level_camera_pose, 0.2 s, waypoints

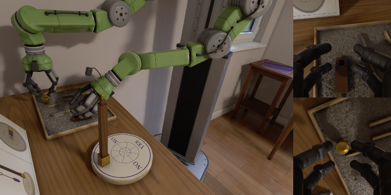R -364 366 627, 1 100 0, 96 0 29, 26, tips 19 -21 147, 18 21 147, -18 21 147, -18 -21 147. L -210 376 542, -71 62 -34, -44 0 90, 33, tips 18 24 147, 18 -24 146, -18 -24 146, -18 24 146. Camera 430, 5 49 87, 100 -10 0
R409592407501600500596500529026t500500500i500500500m500500500r500500500 L447594386429562466456500590033t500500500i500500500m500500500r500500500

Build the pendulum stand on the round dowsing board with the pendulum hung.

R409591407501600500596500529027 L447597385429562466456500590033
